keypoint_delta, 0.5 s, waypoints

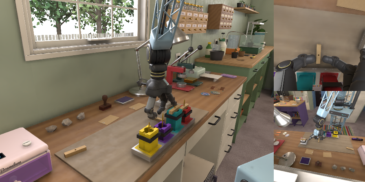R 96 380 798, 4 100 4, 59 -5 80, 18, tips 0 -23 158, 30 124 157, 0 18 159, -30 122 160. Camera 415, 0 32 95, 100 -1 0

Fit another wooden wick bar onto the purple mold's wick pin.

R500511500498499496502499504t500501500i500501500m500501501r500504496
